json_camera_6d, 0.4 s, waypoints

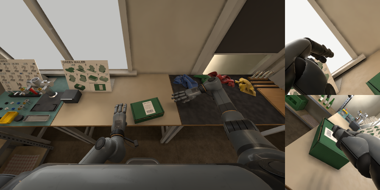R 321 50 733, -23 61 76, -97 -6 -25, 29, tips 58 103 74, 33 143 97, 6 153 102, -22 144 97. L -112 122 587, -4 -6 100, 6 100 6, 96, tips 17 13 122, 29 -106 124, 6 -107 125, -18 -107 121. Base. Head 0 52. Camera 1548, 0 -61 -79
{"right": {"position": [0.321, 0.050, 0.733], "rotation": [0.103, 0.793, -0.601, -0.967, -0.060, -0.246], "gripper": 0.029, "thumb": [0.058, 0.103, 0.074], "index": [0.033, 0.143, 0.097], "middle": [0.006, 0.153, 0.102], "ring": [-0.022, 0.144, 0.097]}, "left": {"position": [-0.112, 0.122, 0.587], "rotation": [0.997, -0.059, 0.042, 0.056, 0.997, 0.059], "gripper": 0.096, "thumb": [0.017, 0.013, 0.122], "index": [0.029, -0.106, 0.124], "middle": [0.006, -0.107, 0.125], "ring": [-0.018, -0.107, 0.121]}, "base": [0.000, 0.000, 0.000], "head": [-0.001, 0.908]}

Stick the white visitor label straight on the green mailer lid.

{"right": {"position": [0.324, 0.050, 0.732], "rotation": [0.103, 0.792, -0.601, -0.968, -0.060, -0.245], "gripper": 0.029, "thumb": [0.059, 0.103, 0.074], "index": [0.033, 0.143, 0.097], "middle": [0.006, 0.153, 0.102], "ring": [-0.022, 0.144, 0.097]}, "left": {"position": [-0.117, 0.123, 0.586], "rotation": [0.997, -0.057, 0.053, 0.053, 0.996, 0.066], "gripper": 0.096, "thumb": [0.017, 0.013, 0.122], "index": [0.029, -0.105, 0.124], "middle": [0.006, -0.107, 0.125], "ring": [-0.018, -0.107, 0.121]}, "base": [0.000, 0.000, 0.000], "head": [-0.002, 0.908]}
